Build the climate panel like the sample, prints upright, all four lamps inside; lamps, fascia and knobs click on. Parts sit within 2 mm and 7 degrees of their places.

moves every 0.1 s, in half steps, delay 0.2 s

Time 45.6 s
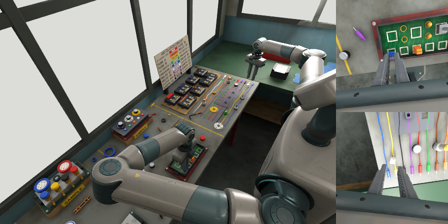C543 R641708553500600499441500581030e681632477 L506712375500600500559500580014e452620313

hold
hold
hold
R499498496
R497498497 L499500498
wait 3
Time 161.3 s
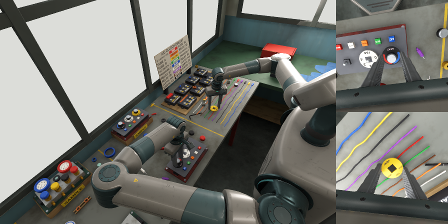C543 R563721493500600500400500491055e648641489 L497709382501600500440500420042e452625312

R442410396 L448478374500556500500e488488355
R426446370 L442492367500558500500e496498345
R419474355 L445508372500556500500e504512353
R418492349 L451522385500554500500e511520367
R417496347 L463534411498544501500e510524401
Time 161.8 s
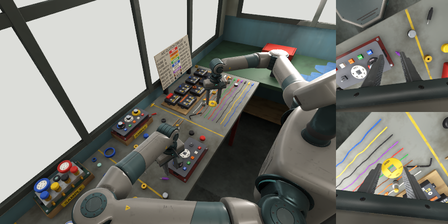C543 R556701479499600500400499491055e640635491 L489701362500600500417500444042e449620288

R417498347 L476540440498530501500
R415498348500498500500e343504484 L488534468
R416500350e338502473 L495524485
R415500348
R417500347
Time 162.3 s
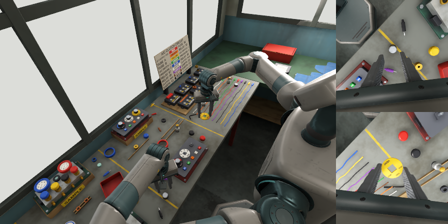C543 R539700449500600500400500491055e612637491 L481707345500600500405500469042e451624267

R422510356
R430524371
R447540399
R466548435
R483542465
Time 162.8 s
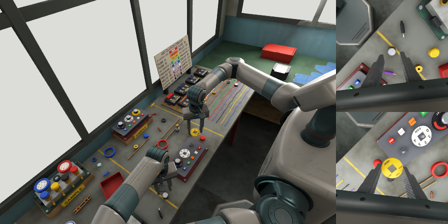C543 R522702420501600501401501490055e579639481 L481709344500600500405500469042e451625267

R494528487
hold
R502502499
hold
hold
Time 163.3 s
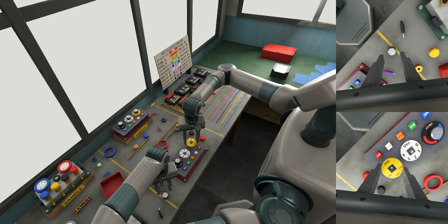C543 R517709411500600500400500490055e571644476 L481708345500600500405500469042e451625267

hold
hold
R505498503 L505498503
R506498505
hold
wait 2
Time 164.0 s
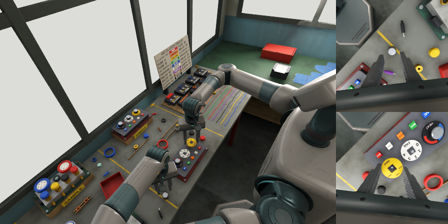C543 R517709412500600500401500490055e572644476 L481709345500600500405500469042e451625267

hold
R502508499 L502512499500504500500
R502516499498502501500 L502528499500506500500
R502524499 L501550498500508500500
R502524499 L501564498500508500500
R502520499 L503566497501508502500
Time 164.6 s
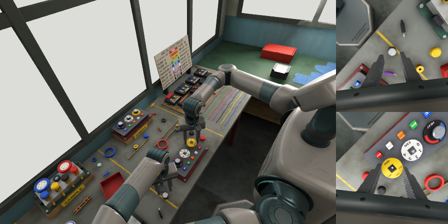C543 R517711412500600500400500490055e572645476 L481711345500600500404500471042e451626267

R502516499 L503560497501508502500
R502510499 L503546497e498520507
R504508499e500502500 L502532499e499514504
R504508499 L502520499
hold
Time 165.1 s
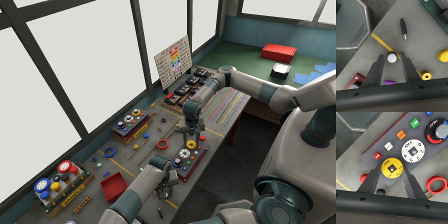C543 R517715412500600499400500491055e573648476 L481723344500600500403500476042e450633268

R502506499 L502504499
R502502499
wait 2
R502502499500500500510 L502498499500500500460
R502502499500500500507 L502498499500500500460
L502498499500500500460
hold
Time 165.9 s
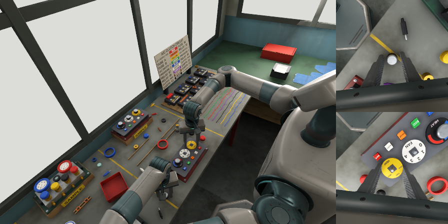C543 R517715412500600500400500491055e573648476 L481725344500600500403500476042e450634269

L502498501500500500463
hold
R502484501 L504486499
R506460505 L504466499
R516434520500504500500 L502434501
R534416544500508500500 L506404505
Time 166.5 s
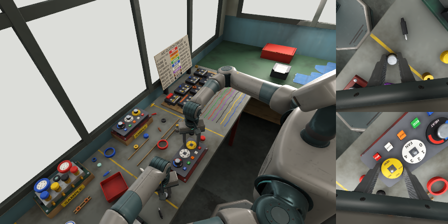C543 R517716412500600500400500491062e573648476 L481725344500600500403500476027e450634269

R556420577500514500500 L515386523e498434521
R578440608500518500500 L530384552e494428556
R593468631500520500500 L547406586
R603488643500520500500 L561440615
R602496647500520500500 L568468632
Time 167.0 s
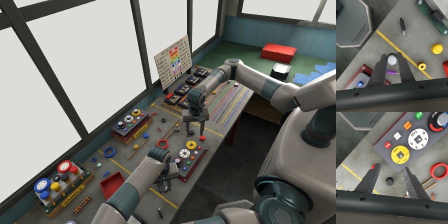C543 R524702422499600500400499497062e584639483 L482708347500600501403500476027e450624270

R604498646499520498500e676488531 L572486637e508486675
R603498645499520498500 L575496639e518494672
R603498643502520499500 L575500639e529496669
R603498643502520499500 L570510629
R601498643502520499500 L562522617
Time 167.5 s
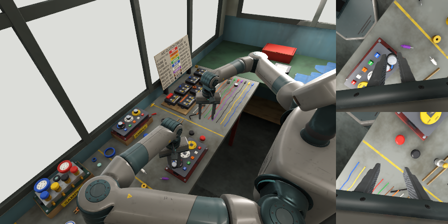C543 R544700451500600499401500511062e619637492 L495700373500600499403500476027e450618302

R601498643502522499500 L548534592
R601496643502520499500 L532542559
R600496641502520499500 L517538530
R600496641502520499500
R600498641502520499500 L502510501
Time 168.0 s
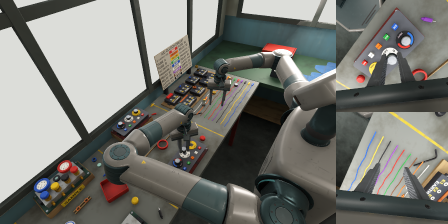C543 R564701481499600499403500525062e650635489 L507705395500600499403500476027e457622328

R603498643502522499500
R603498645502520499500
R602498645502520499500e538492487
R601498643504520499500e522492491
R599496644504520499500e510492497
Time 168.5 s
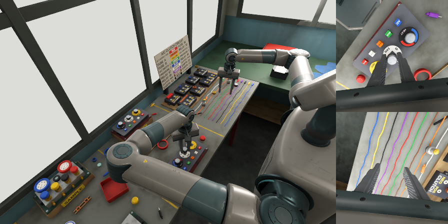C543 R585701510499600499408500539062e667634484 L508708397500600500403500476027e458624330

R601498643504522499500
R599498644502520499500
R595506637502520499500
R585516623502518499500
R566530597504514499500
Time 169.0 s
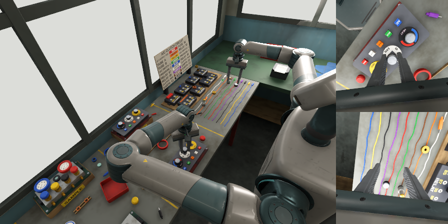C543 R605701539499600499414500551062e670633483 L508708397500600500403500476027e457624330

R544540564504510499500
R525538534
R508524514
hold
hold
